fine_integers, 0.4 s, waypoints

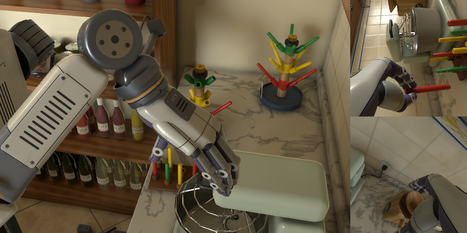R 618 -87 555, 0 0 -100, 100 0 0, 96, tips 15 -12 123, 21 106 124, 4 106 125, -13 107 122, -28 104 102. L 410 435 223, 78 29 -55, -46 86 -20, 6, tips 14 -35 124, 24 -56 126, 6 -56 125, -10 -42 56, -22 -42 51. Base. Camera 740 -461 969, -28 72 -63, 93 36 -1
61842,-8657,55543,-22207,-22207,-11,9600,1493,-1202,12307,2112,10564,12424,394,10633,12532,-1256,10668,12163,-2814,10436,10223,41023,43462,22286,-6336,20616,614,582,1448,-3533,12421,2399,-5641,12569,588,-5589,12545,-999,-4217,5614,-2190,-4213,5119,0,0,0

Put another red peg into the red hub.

61883,-8654,55507,-22215,-22212,2,9600,1492,-1200,12307,2112,10562,12425,393,10631,12533,-1256,10666,12164,-2814,10435,10224,29746,53231,21157,-9331,16735,435,0,1643,-4734,12028,2232,-4888,12289,546,-5014,12263,-1041,-4178,5665,-2158,-4228,5088,-1,-4,-2
